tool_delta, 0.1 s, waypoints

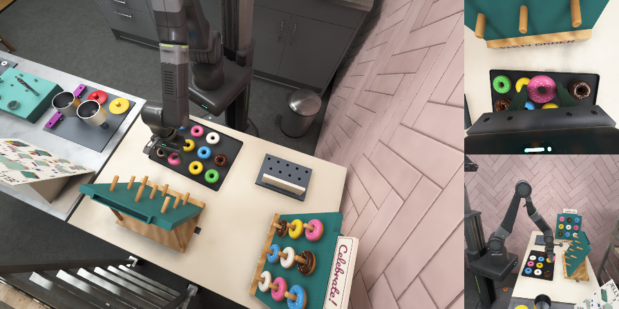R -226 792 344, 5 97 -24, -93 13 34, 55. Base. Camera 888, -1 91 41, 100 1 0

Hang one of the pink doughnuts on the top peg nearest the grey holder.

R532476469508533497496 B500500500
